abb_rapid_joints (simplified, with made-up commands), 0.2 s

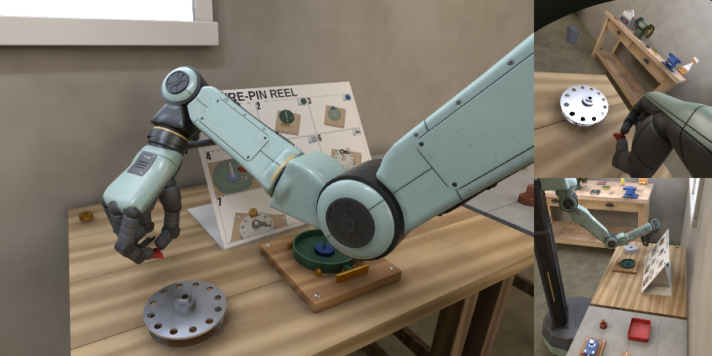R joints 1 34 79 41 -114 -82, 632 110 49, 0 2 -100, -14 99 2, 3, tips 22 39 129, 25 68 131, 8 54 76, -13 51 67. Torso joints 559. Base. Camera 198 364 365, 58 -72 -37, -77 -63 1
MoveAbsJ [1.3,34.2,78.8,41.4,-113.5,-82.4], v10, fine, tool0;
g_MoveTo 3.3;
Set_thumb [22.1,38.8,128.6];
Set_index [24.8,68.5,131.3];
Set_middle [8.2,53.9,75.9];
Set_ring [-13.4,51.4,66.9];
Set_torso [558.6];
Set_base [0.0,0.0,0.0];

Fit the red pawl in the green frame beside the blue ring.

MoveAbsJ [5.6,32.1,86.9,42.2,-114.0,-73.1], v300, fine, tool0;
g_MoveTo 0.0;
Set_thumb [23.2,44.3,126.5];
Set_index [25.6,63.4,128.8];
Set_middle [8.2,53.9,75.8];
Set_ring [-13.4,50.5,67.5];
Set_base [0.1,0.0,0.0];
